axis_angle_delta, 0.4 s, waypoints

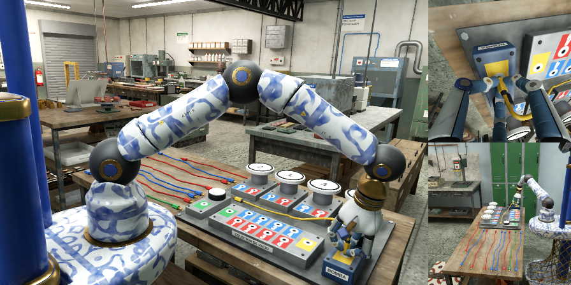R 394 -433 932, 18 20 -96, 56 78 27, 7, tips 0 -9 141, 9 10 143, -10 6 144. Base. Camera -307 -591 1363, 74 61 -26, 64 -77 3

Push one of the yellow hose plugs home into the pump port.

position: -0.1 0.1 -1.7; rotation: 0.37 0.92 -0.12 0.6; gripper: 3.2; thumb: 0.0 2.2 -1.6; index: -3.4 -2.4 -3.3; middle: 3.7 -2.2 -3.6
base: 0.0 0.0 0.0
